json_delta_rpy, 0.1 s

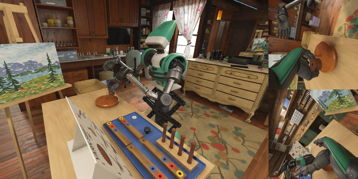R 483 -135 288, 3 100 -3, 98 -3 -21, 96, tips 15 -12 123, 21 106 124, 4 106 125, -13 107 122, -28 104 102. L 530 104 132, 50 -7 -86, 16 99 1, 41, tips 15 -20 124, 21 -76 126, 4 -76 125, -12 -70 122, -27 -72 109. Base. Camera 707 1015 536, -34 -86 -39, -93 37 1

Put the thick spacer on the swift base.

{"left": {"position": {"x": 5.8, "y": -20.8, "z": 4.9}, "grip": 0.27}}
